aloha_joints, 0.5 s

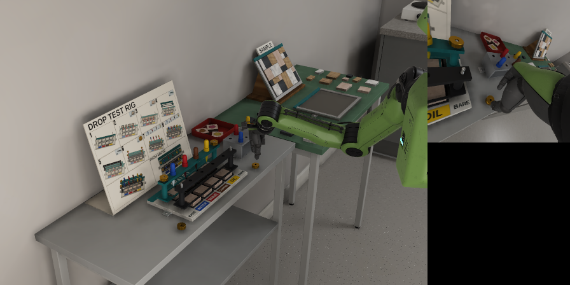R joints 18 35 91 -95 66, 505 -472 54, 0 1 -100, 30 -95 -1, 19, tips 15 23 124, 15 71 125, 6 43 74, -10 40 66. Torso joints 767. Base. Camera 427 1174 972, 12 -87 -47, -99 -13 0
[0.311, 0.609, 1.590, -1.666, 1.145, 0.20, 0.015, 0.023, 0.124, 0.015, 0.071, 0.125, 0.006, 0.043, 0.074, -0.010, 0.040, 0.066, 0.767, 0.000, 0.000, 0.000]

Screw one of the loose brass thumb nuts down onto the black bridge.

[0.276, 0.605, 1.559, -1.592, 1.148, 0.24, 0.015, 0.020, 0.124, 0.015, 0.073, 0.125, 0.006, 0.043, 0.073, -0.010, 0.040, 0.065, 0.767, 0.000, 0.000, 0.000]
